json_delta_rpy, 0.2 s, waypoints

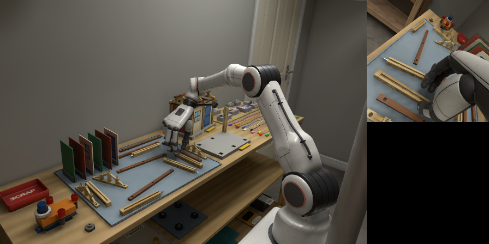R 645 -93 55, 0 0 -100, 1 100 0, 30, tips 21 41 176, 34 92 178, 9 92 178, -14 57 94, -30 55 84. Base. Camera -113 726 616, 62 -69 -36, -73 -68 4

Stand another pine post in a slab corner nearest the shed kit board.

{"arm": {"position": {"x": -0.6, "y": -1.2, "z": -4.9}, "thumb": {"thumb_x": 0.3, "thumb_y": 0.6, "thumb_z": 0.1}, "ring": {"ring_x": -0.1, "ring_y": 0.1, "ring_z": -0.2}, "little": {"little_x": 0.5, "little_y": -0.1, "little_z": 0.1}}, "base": {"forward": 0.0, "left": 0.2, "turn_left": 0.0}}
